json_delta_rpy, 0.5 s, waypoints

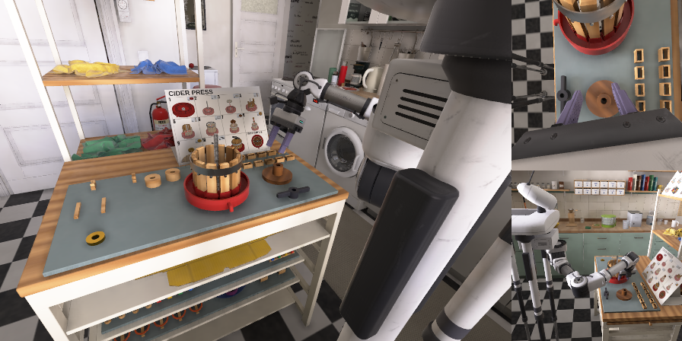R 697 -32 145, -10 43 -90, 97 23 0, 54. Base. Camera 31 349 477, 79 -37 -49, -39 -92 5

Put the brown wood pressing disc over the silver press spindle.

{"arm": {"position": {"x": 11.4, "y": -24.8, "z": -55.3}, "rotation": {"roll": 3.8, "pitch": 1.1, "yaw": -5.3}}, "base": {"forward": -0.1, "left": 0.0, "turn_left": 0.0}}
